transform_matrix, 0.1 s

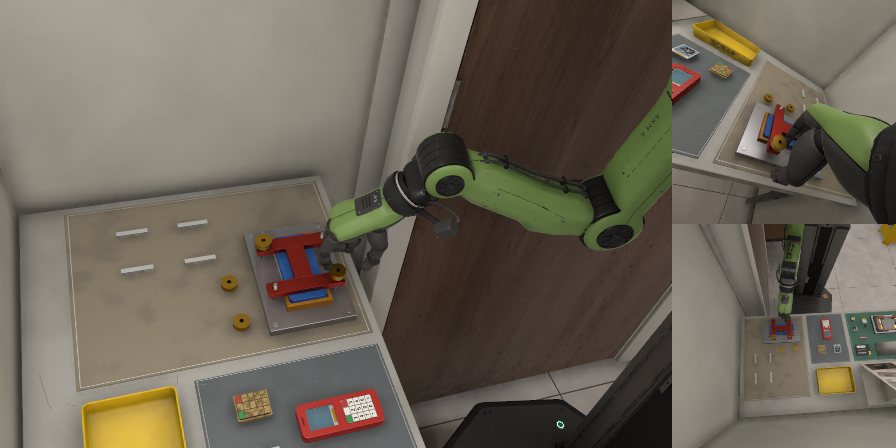R 493 -167 881, 0 0 -100, 100 -4 0, 23, tips 15 22 124, 14 77 126, 7 43 74, -10 40 66. Base. Camera 670 477 1706, -15 -65 -74, -99 10 11
matrix: 0.041 0.999 0.000 0.493 0.999 -0.041 0.002 -0.167 0.002 0.000 -1.000 0.881; gripper: 0.023; thumb: 0.015 0.022 0.124; index: 0.014 0.077 0.126; middle: 0.007 0.043 0.074; ring: -0.010 0.040 0.066
base: 0.000 0.000 0.000

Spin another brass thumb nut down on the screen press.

matrix: 0.054 0.999 0.000 0.482 0.999 -0.054 0.004 -0.170 0.004 -0.001 -1.000 0.880; gripper: 0.021; index: 0.014 0.071 0.125; middle: 0.007 0.043 0.075; ring: -0.010 0.041 0.065
